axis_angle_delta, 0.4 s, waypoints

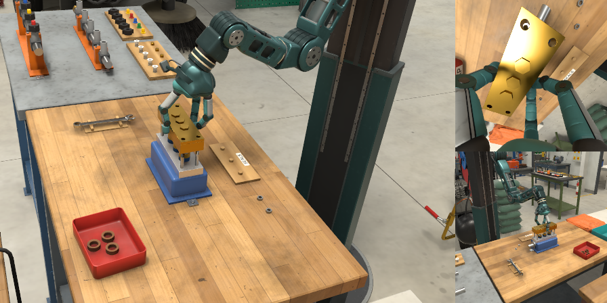R 527 -165 151, -2 -1 -100, -84 55 1, 34, tips 0 -63 152, 6 3 147, -6 3 147. Base. Camera 1417 469 807, -72 -43 -55, -56 82 9

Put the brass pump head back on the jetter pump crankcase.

position: -0.2 0.0 -0.3; rotation: -0.59 -0.80 0.12 1.1; gripper: 3.0; thumb: 0.0 5.1 -1.3; index: -3.1 -1.8 -3.4; middle: 3.1 -1.8 -3.4
base: 0.0 0.0 0.0
